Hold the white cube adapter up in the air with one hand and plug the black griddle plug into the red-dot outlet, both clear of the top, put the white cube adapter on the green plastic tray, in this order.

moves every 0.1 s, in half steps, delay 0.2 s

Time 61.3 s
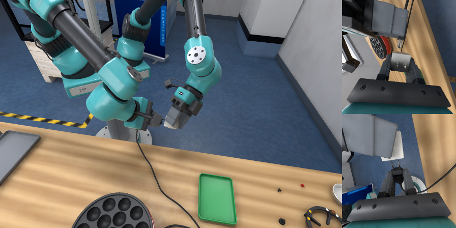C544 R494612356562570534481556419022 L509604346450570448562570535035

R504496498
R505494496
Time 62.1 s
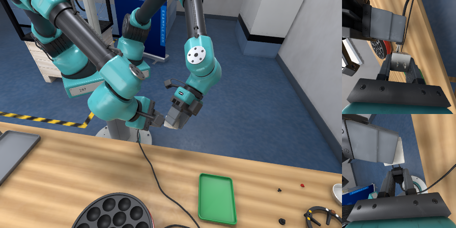C544 R496610355562571534480557420022 L509604346450570448562570535035

R512492491
R512492491
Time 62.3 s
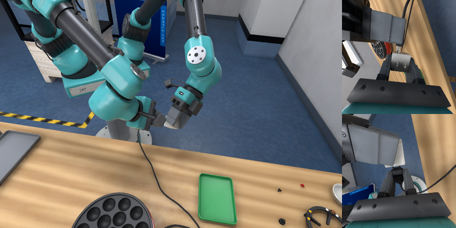C544 R497610354562571535480557420022 L509604346451570448562570535035

R513492492
R514492491
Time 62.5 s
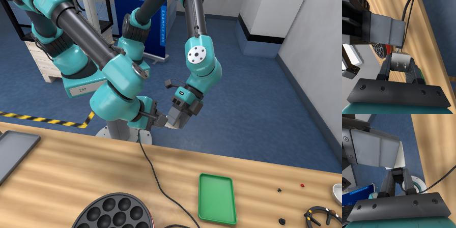C544 R498609353561571535480557420022 L509604346451570448562570535035

R514492491
R513492490498502499500
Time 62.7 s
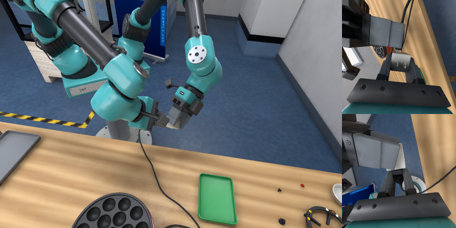C544 R499608353561571535480557420022 L510604346451569447562570535035

hold
hold
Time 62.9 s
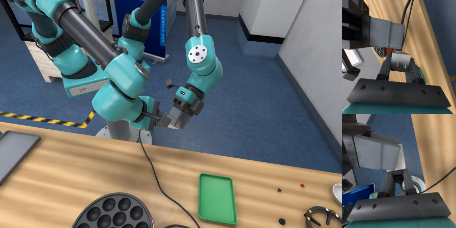C544 R500608353561571535480557420022 L510604346451570447562570535035

R505496496
R502498497
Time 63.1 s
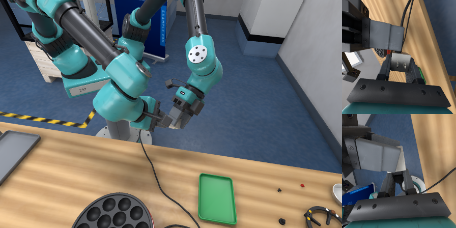C544 R500608352561571535480557420022 L510604346451569447562570535035

R497500500
R493502502
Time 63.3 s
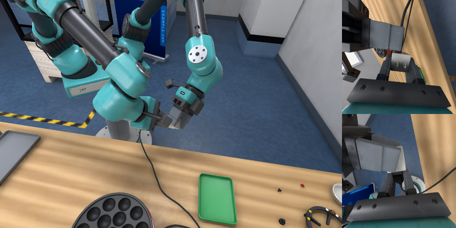C544 R499608352561571535480557420022 L510604346451570447562570535035

R495502504
R495504504
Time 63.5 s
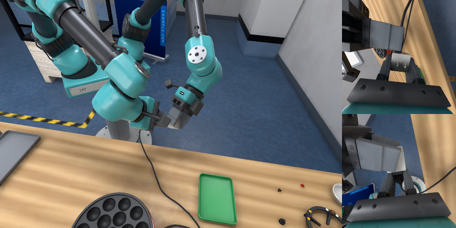C544 R499608353561571535480557420022 L509604346451569448562570535035

R495502504
hold
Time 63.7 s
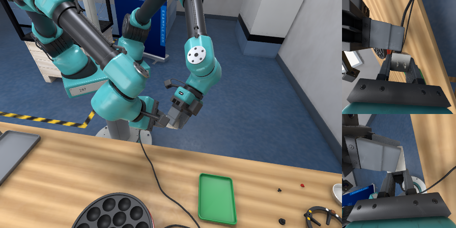C544 R498609353562571534479557420022 L509604347450570448562570535035

hold
hold
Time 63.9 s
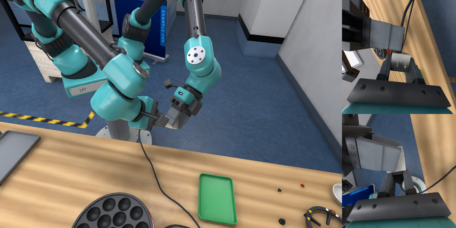C544 R498609353562571534479557420022 L508605347450570448562570534035

R499500502500498500523
hold
hold
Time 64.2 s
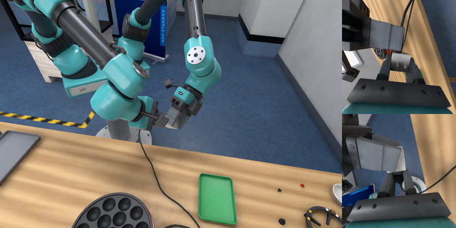C544 R498609353562571534479557420024 L508604347450570448562570535035

hold
hold
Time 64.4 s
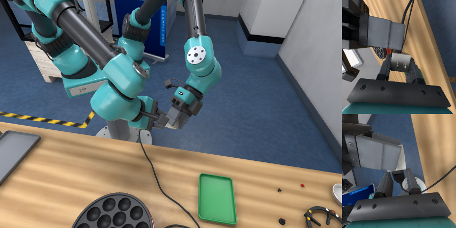C544 R498609353562571535480557420042 L509604346450570448562570535035

hold
R497498498
